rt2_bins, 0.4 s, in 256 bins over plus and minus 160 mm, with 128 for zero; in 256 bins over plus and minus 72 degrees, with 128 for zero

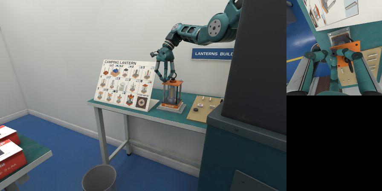R 223 495 183, 1 0 -100, 87 -50 1, 17, tips 0 -17 152, 15 8 153, -14 8 152. Base. Camera -408 41 370, 66 66 -35, 70 -72 -2

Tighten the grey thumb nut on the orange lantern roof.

0 128 128 137 128 128 140 224 128 128 128 128 128 128 127 128 128 128 128 128
